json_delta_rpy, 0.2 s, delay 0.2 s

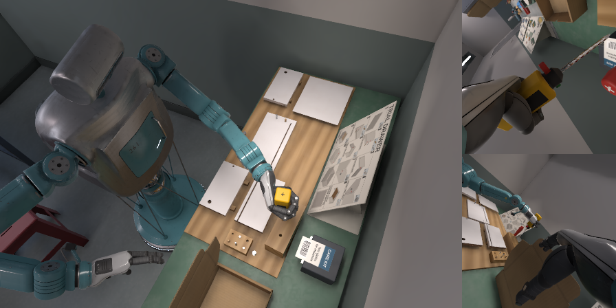R 416 -357 308, 32 27 -91, 69 59 42, 96, tips 15 -12 123, 21 106 124, 4 106 125. L 744 -26 308, 100 8 -6, -8 100 -5, 0, tips 15 -49 104, 24 -54 106, 5 -37 89. Base. Camera 800 -371 1172, -32 42 -85, 89 45 -11

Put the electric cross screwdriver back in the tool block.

{"left": {"position": {"x": 1.6, "y": -4.7, "z": -22.4}, "rotation": {"roll": -0.1, "pitch": 0.2, "yaw": 0.7}, "index": {"index_x": -0.2, "index_y": -0.8, "index_z": -1.2}}}
